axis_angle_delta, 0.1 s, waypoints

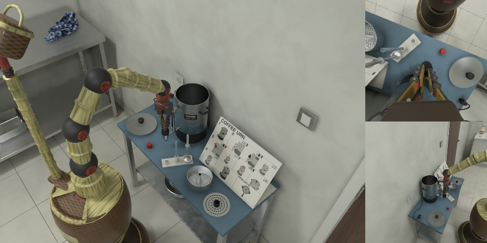R 529 -93 190, 0 0 -100, -13 99 0, 9. Base. Camera -473 -905 1557, 57 39 -72, 57 -82 0

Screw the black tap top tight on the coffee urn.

position: 0.0 0.0 0.2; rotation: 0.00 0.01 -1.00 6.5; gripper: 0.0
base: 0.0 0.0 0.0
